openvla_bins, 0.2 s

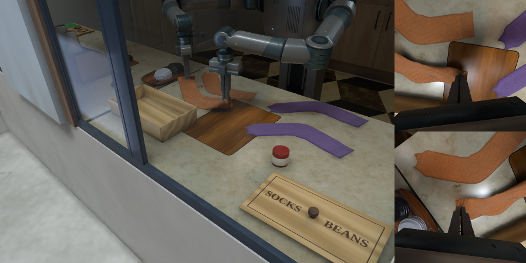R -49 -272 1570, 5 83 56, 12 55 -83, 3. L 123 -147 1370, 6 83 56, 89 21 -41, 2. Base. Camera 726, -6 -83 -56

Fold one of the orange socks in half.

139 96 134 128 128 128 0 138 98 132 128 128 128 2 128 128 128
